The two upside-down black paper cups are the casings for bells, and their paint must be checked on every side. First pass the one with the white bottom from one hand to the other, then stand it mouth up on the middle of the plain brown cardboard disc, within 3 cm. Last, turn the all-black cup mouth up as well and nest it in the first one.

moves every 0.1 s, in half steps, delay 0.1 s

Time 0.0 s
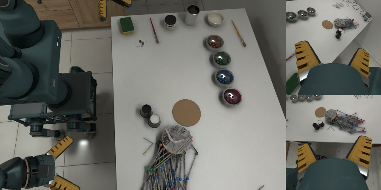C567 R454638260571568518524500403087e374551298 L477643396554550432429483431087e397556449

hold
L505508488
L511518473
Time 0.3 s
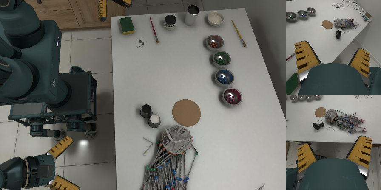C567 R454638260571568518524500403087e374551298 L478644394554550432429483431087e398556449

L522532451504502500500
L529544431508506502495
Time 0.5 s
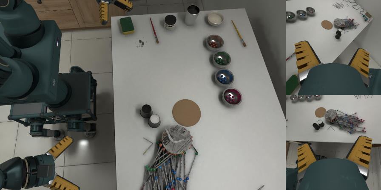C567 R454638260571568518524500403087e374551298 L480648388553552433428484432084e404557447

L532552420512508503500
L534554418514510503496
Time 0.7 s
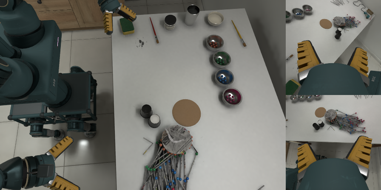C567 R454638260571568518524500403087e374551298 L483652382551554433427486433082e412560443

L534554416516510505500
L534552420516510505496
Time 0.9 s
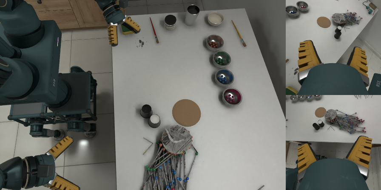C567 R454638260571568518524500403087e374551298 L487658373547559434424488436079e420564437

L534554418516510503500
L534554420514510503495
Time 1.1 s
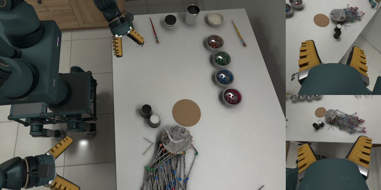C567 R454638260571568518524500403087e374551298 L490664364544563436422491438075e427568430

L534554420514510503500
L536554422516510503495
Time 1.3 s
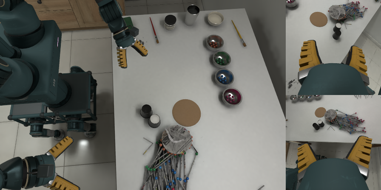C567 R454638260571568518524500403087e374551298 L494670355540567438420493441071e434573423

L534554420516510505500
L534556418516510505496
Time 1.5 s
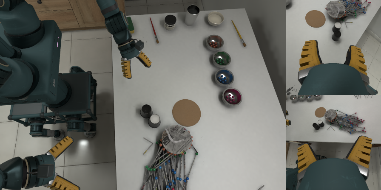C567 R454638260571568518524500403087e374551298 L497676346536572440417495444067e441581420

L538554422514510503500
L540554424514510503495
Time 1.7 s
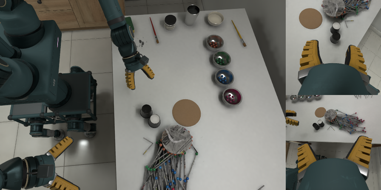C567 R454638260571568518524500403087e374551298 L502683335532576444415497448062e449594422

L538556422514510503500
L534554424512508503500
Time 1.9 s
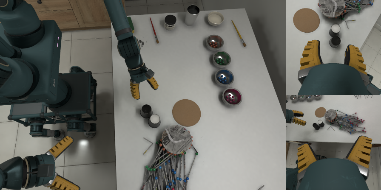C567 R454638260571568518524500403087e374551298 L506689327529579447413499451061e455606419

L529552433508506500500
L527548445
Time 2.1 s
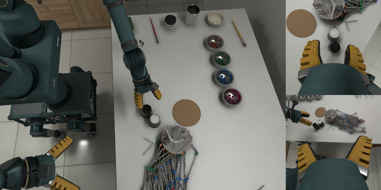C567 R454638260571568518524500403087e374551298 L508694322528581448412499452061e457616412

L520536463
L511522481
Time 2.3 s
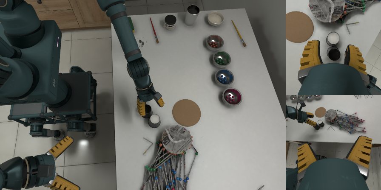C567 R454638260571568518524500403087e374551298 L511699317528581448412500453061e458621408

L506508492
L502504498500500500500
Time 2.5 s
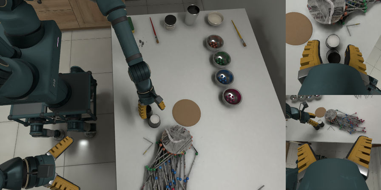C567 R454638260571568518524500403087e374551298 L511699316528581448412500453061e458623406

hold
hold
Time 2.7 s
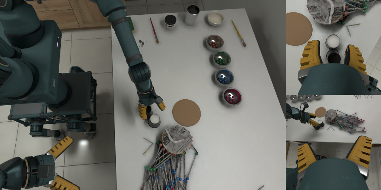C567 R454638260571568518524500403087e374551298 L511699316528581448412500453061e458623406

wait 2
L506516490
L511532481500500500497
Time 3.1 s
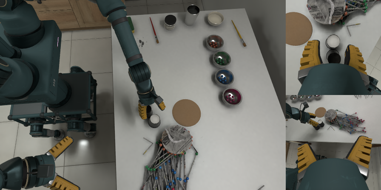C567 R454638260571568518524500403087e374551298 L511699316528581448412500453061e458624406

L511544473
L513540473
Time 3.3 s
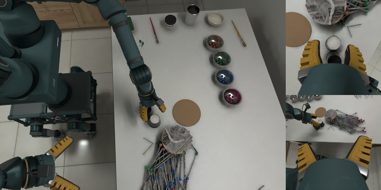C567 R454638260571568518524500403087e374551298 L513705312527581448412500453059e458630402

L509530480
L507518488
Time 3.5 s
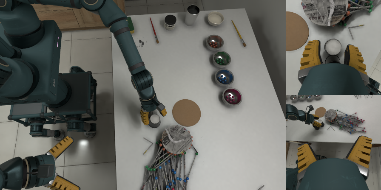C567 R454638260571568518524500403087e374551298 L514708310527581448412499453059e458634399

L504508496
hold
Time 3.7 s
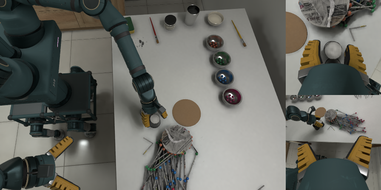C567 R454638260571568518524500403087e374551298 L514710309527581448412500453059e458635399

L500500500
L500500500500500500476
hold
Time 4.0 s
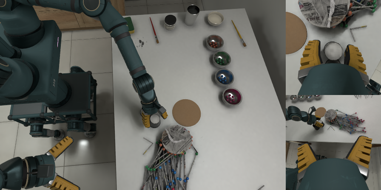C567 R454638260571568518524500403087e374551298 L514710309528581448412500453059e458635399

hold
hold
hold
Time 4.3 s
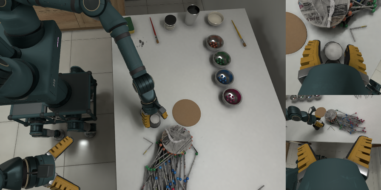C567 R454638260571568518524500403087e374551298 L514710310528581448412500453048e458635399

hold
hold
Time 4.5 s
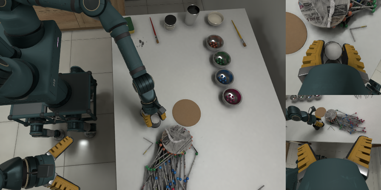C567 R454638260571568518524500403087e374551298 L514710310528581448412500453042e458635399

hold
L500490498500500500495
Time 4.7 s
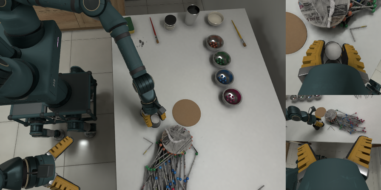C567 R454638260571568518524500403087e374551298 L514710310528581448412500453041e458635399

L502478498
L504452498498496504500
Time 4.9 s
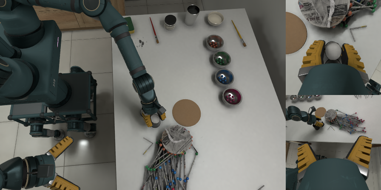C567 R454638260571568518524500403087e374551298 L515708309528581448412500453040e458634399

R502500502 L504436502494492508500
R513506519502502500500 L505440510489486515500
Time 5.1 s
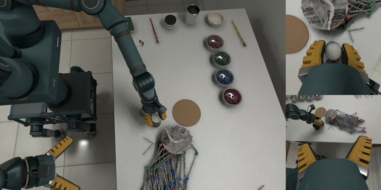C567 R454638260571568518524500403087e374551298 L515701309527581447413497450039e458630400

R528514535506504502500 L507456516483482523500
R541522552518510505500 L507466518481478525500
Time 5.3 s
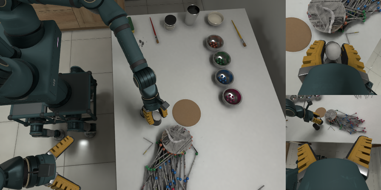C567 R456639263571568518523502403087e374551297 L515697311525580446416490446039e459629404

R547524558526516507500 L505472518481478525500
R541522554530518509500 L505476518481478525500
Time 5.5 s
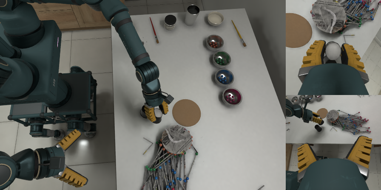C567 R462642270570568521517512402087e377552296 L516693313522578441424475440038e459629408

R539518552532520510497 L507478524479478525500e504500536
R538516548532520510500 L507480526479478525500
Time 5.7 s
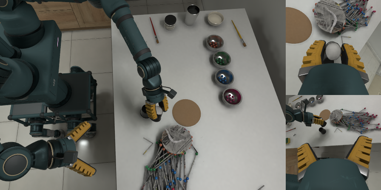C567 R466644276569568524509524403087e380552295 L517690315520575437432464436038e460629411

R536518548534520510495 L505480526481476525500
R536518546532518510500 L505482526481478527500
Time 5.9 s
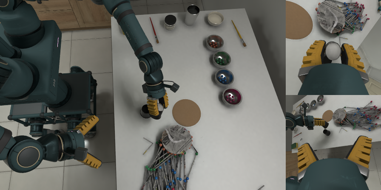C567 R469646280569568526503533406082e383553293 L518688318519572434440455434038e460629416

R536518546532518510500 L505482526481478525500
R538518546532520510500 L507484528481478525500
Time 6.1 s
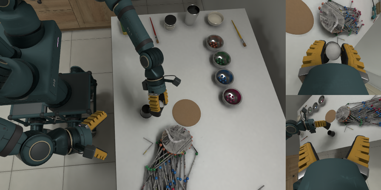C567 R473648284568567529496544410082e387554292 L518686320518569430450445433038e460629420

R538518546532520510497 L507484528479478525500
R536518546532520508500 L507486528479478525500
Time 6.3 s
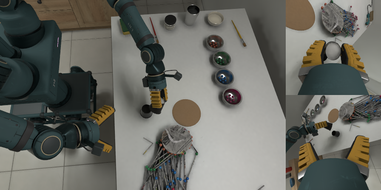C567 R477650289568566532487554417080e391555291 L519684323518566427461436433038e460630425

R536518546532520508497 L505488528481478525500
R536518548532518510500 L507486528481478525500
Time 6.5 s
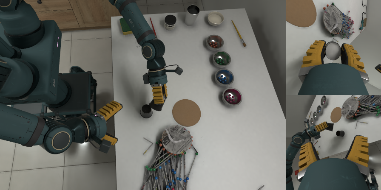C567 R481652294568564535479563425078e395557290 L519683326518562423473428436038e459631429

R538518548532518510500 L506488530481478525500
R538518546532520510500 L506488530479478525500e494522544
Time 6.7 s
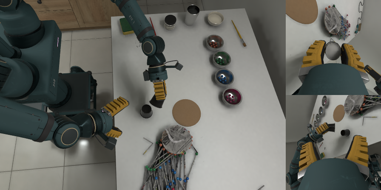C567 R485654300568562538472570434077e400558289 L520682330519558421485422439038e459632433

R538518546532520510496 L506488530479478527500e494522540
R536516546532520510500 L504490530481478525500e494516536
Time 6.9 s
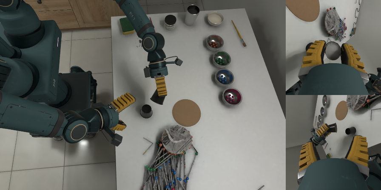C567 R489656305569560540465576445075e405560288 L521680333520553418498416445038e458634437

R536518548534520510500 L506490530481478525500e492518540
R536518546532520508500 L506490530481478525500e492520540
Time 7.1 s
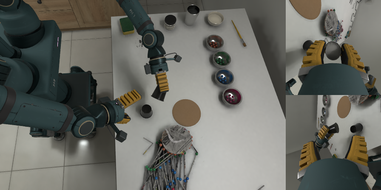C567 R493658310570558542458581458074e409562288 L521679336522550416510413451038e457636441

R538518546532520508496 L506492532481478525500
R536518546532518510500 L504492530481478525500e488520535
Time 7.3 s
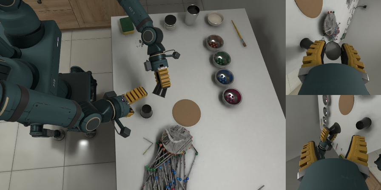C567 R497660315571555543453583471072e414565288 L522678340525546415522412459038e456638445

R536516546532518510500 L506488530479478525500
R541520552532520510500 L506492532479478525500
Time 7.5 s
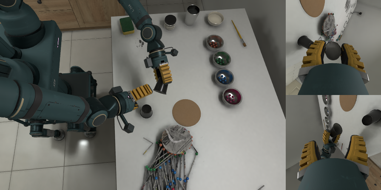C567 R501661320572553545448584485071e419568288 L522677343528542414534412468038e455640449

R545522556530518508500 L506492532481478525500e489510529
R545522558522512505500 L508490538483478523500e486508533
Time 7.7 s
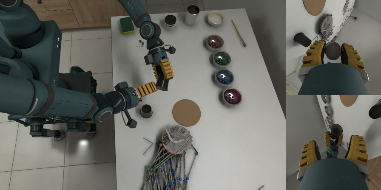C567 R506664326574550546445583498071e425571290 L523676346532538413544413478038e453641453

R541520554512508503500 L508488544483480521500
R528516537 L506492538489488513500
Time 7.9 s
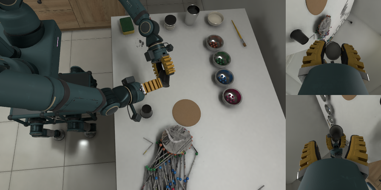C567 R510666332575548546443582506071e431574292 L524675351536535413553416487038e452641457

R517506521 L505490524496496506500
R506504506
